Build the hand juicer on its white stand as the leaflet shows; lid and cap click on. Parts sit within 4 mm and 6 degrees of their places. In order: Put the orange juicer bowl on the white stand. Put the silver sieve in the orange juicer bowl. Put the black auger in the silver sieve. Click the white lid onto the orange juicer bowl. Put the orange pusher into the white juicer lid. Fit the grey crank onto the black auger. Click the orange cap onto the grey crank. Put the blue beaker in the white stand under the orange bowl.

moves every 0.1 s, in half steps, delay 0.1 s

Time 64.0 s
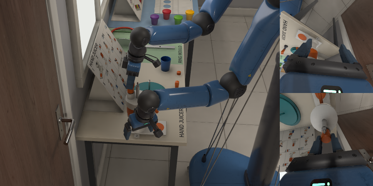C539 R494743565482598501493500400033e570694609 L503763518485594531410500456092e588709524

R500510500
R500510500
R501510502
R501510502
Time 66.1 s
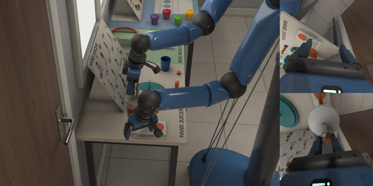C539 R494749565482598501493500400047e571695609 L503763518485594531410500456092e588709524

hold
hold
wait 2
R501476502
R501454502
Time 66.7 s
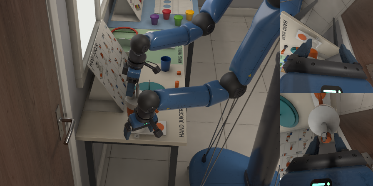C539 R494749565482598501493500400050e571695609 L503763518485594531410500456092e588709524

R506440510
R514438520
R525450537
R534466553501498502500
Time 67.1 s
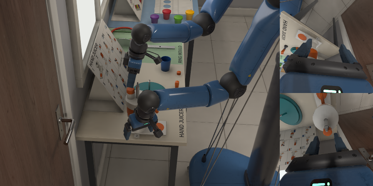C539 R496736568482598501493499400050e573697612 L503763517485594531410500456092e588709524

R547488570501496504500
R556508581501494504494
R560526586501494504500
R560538582500492506500
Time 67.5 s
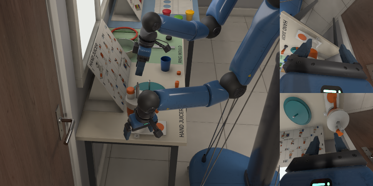C539 R507734584479598500497500400050e586707623 L503763518485594531410500456092e588709524

R561546577500492506500
R559552573500492506500
R558556572500492506500
R558558570502492506500
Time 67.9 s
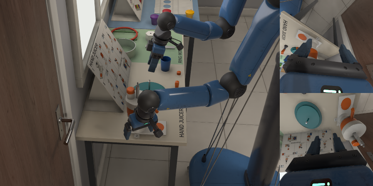C539 R520745601474597499503499400044e607713636 L503763518485594531410500456092e588709524

R557558568500492506500
R559560567500492506500
R559560567500494506500
R558560565500494506500
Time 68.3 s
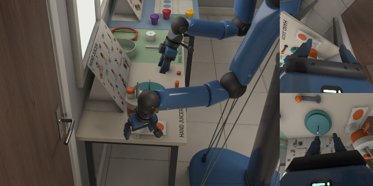C539 R533758616470595497509500400044e628713644 L503763518485594531410500456092e588709524

R557562563500494506500
R555564564500494504500
R551568559
R545570549501498502500
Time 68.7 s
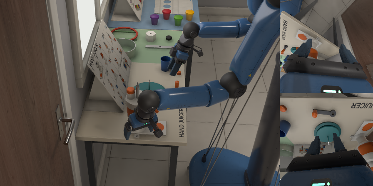C539 R545772630467594495513499401044e645709644 L503763518485594531410500456092e588709524

R530566533
R516556518
R505534507
hold
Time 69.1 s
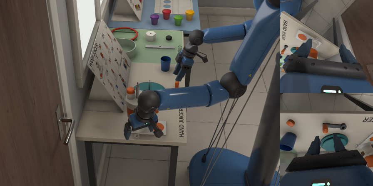C539 R551786636466594495514500401044e648709642 L503763518485594531410500456092e588709524

hold
hold
R504520499500502500500
R504542499
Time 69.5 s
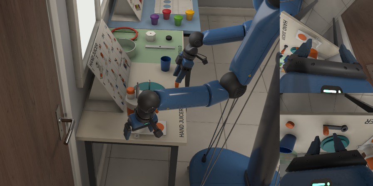C539 R551787637466594495514500401044e647709642 L503763518485594531410500456092e588709524

R502544499
R500534500
R498518501
hold
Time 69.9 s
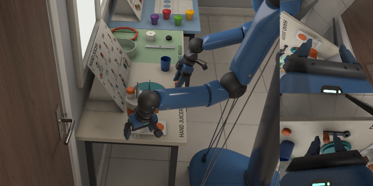C539 R551796636466594495513500401044e645709642 L503763518485594531410500456092e588709524

hold
R502498499500500500460
R502498499500500500460
R500500500500500500460
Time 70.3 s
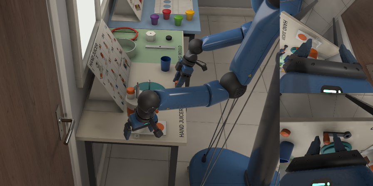C539 R551796636466594495513500401044e645709642 L503763518485594531410500456092e588709524

hold
hold
R500498500500500500467
hold
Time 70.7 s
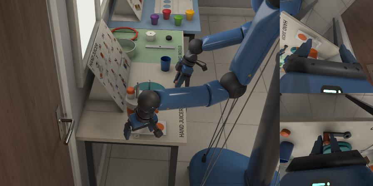C539 R551796636466594495513500401020e645709642 L503763518485594531410500456092e588709524

hold
hold
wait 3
R500478500
R497454497
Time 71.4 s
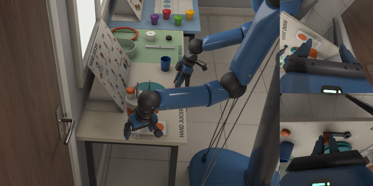C539 R551794636466594495513500401020e646709642 L503763518485594531410500456092e588709524

R489436487
R480424478
R470418467
R460418460
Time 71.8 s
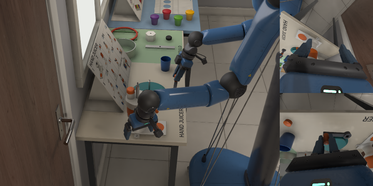C539 R548780633466594496513500401020e645709644 L503763518485594531410500456092e588709524

R456420455
R456422455500498500500
R458420454500496500500
R460418453500496500500
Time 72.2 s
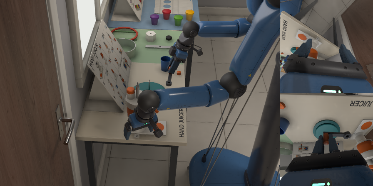C539 R539762623466594495514500401020e635712645 L503763518485594531410500456092e588709524

R461418455500496500500
R461418455500494500500
R459420452
R457422450499496498500
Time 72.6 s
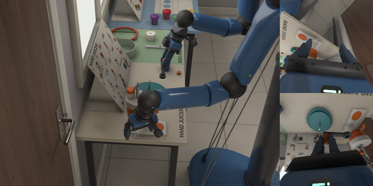C539 R530744613466594495518501402020e619714641 L503763518485594531410500456092e588709524

R453428446499494498500
R449436443
R443444439500496500500
R440452436498496501500
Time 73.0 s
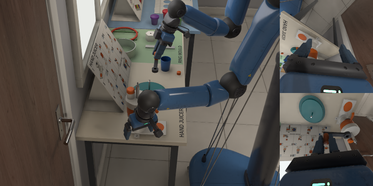C539 R519729601467594493520500402020e599712632 L503763518485594531410500456092e588709524

R440468436498496501500
R446484440
R458502454501498502500
R470518469
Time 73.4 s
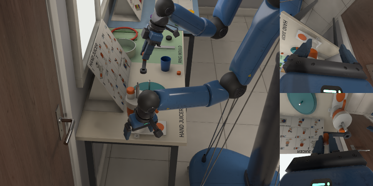C539 R507723587467594492523500403020e586707624 L503763518485594531410500456092e588709524

R483532483498498501500
R493536492
R499524498
hold
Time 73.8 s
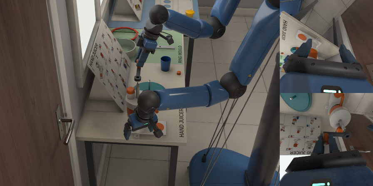C539 R503730583467594492524500403020e587707624 L503763518485594531410500456092e588709524

hold
hold
R500502500
R501506502
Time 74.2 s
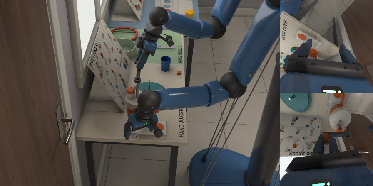C539 R503730583467594492524500403020e587707624 L503763518485594531410500456092e588709524

R503510501
R503512501501502502500
R501510502
R500510500500500500500
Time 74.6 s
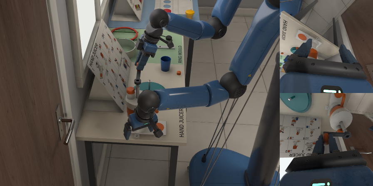C539 R503733584466594492523500403020e588707624 L503763518485594531410500456092e588709524

R500510500
R500510500
R502510499
R502510499
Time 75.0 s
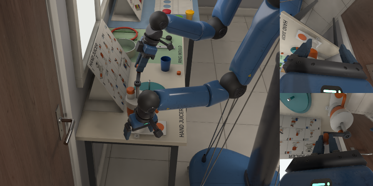C539 R503735584467594492523500403020e588708625 L503763518485594531410500456092e588709524

R500510500
R500510500
hold
hold
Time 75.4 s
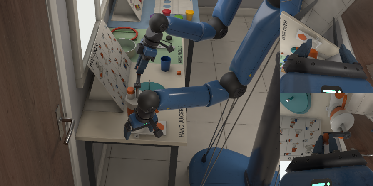C539 R503737583466594492523500403020e589708625 L503763518485594531410500456092e588709524

hold
R500500500500500500520
hold
hold
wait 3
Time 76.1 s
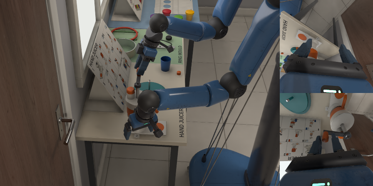C539 R503737584466594492523500403040e589708625 L503763518485594531410500456092e588709524

hold
hold
R500476500
R501454502
R505448507500496500500
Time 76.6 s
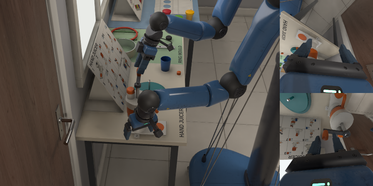C539 R503732584466594492523500403040e588707624 L503763518485594531410500456092e588709524

R511454517500492500500
R523468536500490500500
R535482555502486499500
R545500570500482500500
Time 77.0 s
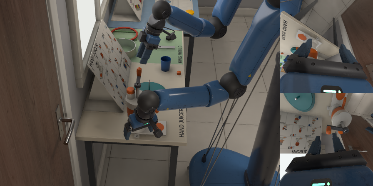C539 R508725591467594490531500405040e590709628 L503763517485594531410500456092e588709524

R552518583500478500504
R553532584500474500500
R552540583500472500500
R549550580502470499500
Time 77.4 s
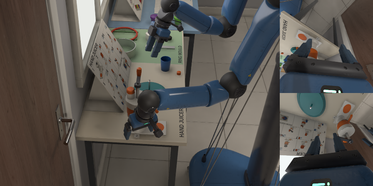C539 R519731609470594483549500413044e606713638 L503763518485594531410500456092e588709524

R547556574502470499500
R546562572502468499500
R545564570500468500500
R547566570500468500500
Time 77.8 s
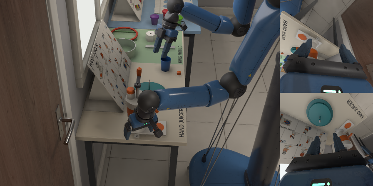C539 R530745626475594476568500427044e621714641 L503763518485594531410500456092e588709524

R548566571502468499500
R548564573502468499500
R548562573502470499500
R548560573503472501500
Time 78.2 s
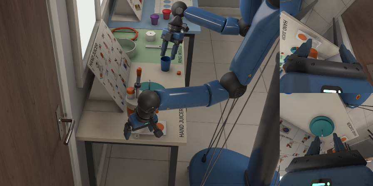C539 R540759642481594471584500445044e628713638 L503763518485594531410500456092e588709524

R548560573503472501500
R548564571502474499500
R547568570502478499500
R540570564502484499500
